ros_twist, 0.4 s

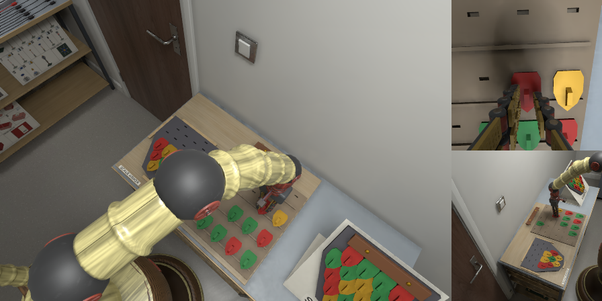R 608 -164 57, -13 0 -99, 1 -100 0, 20. Base. Camera 284 -223 1042, 36 29 -89, 65 -76 2

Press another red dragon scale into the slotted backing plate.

twist: {linear: {x: -0.001, y: 0.000, z: -0.015}, angular: {x: 0.00, y: 0.00, z: 0.00}}
gripper: {position: 0.000}
cmd_vel: {linear: {x: 0.000, y: 0.000}, angular: {z: 0.000}}
